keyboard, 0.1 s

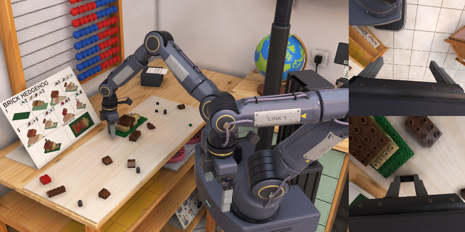R -267 983 1550, -1 100 0, 41 0 -91, 31. L 118 683 805, 0 100 0, 26 0 -97, 110. Base. Camera 1021, 1 50 87, 100 -1 0

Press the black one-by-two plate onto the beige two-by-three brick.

R> d2 r17 w2 q1 x31
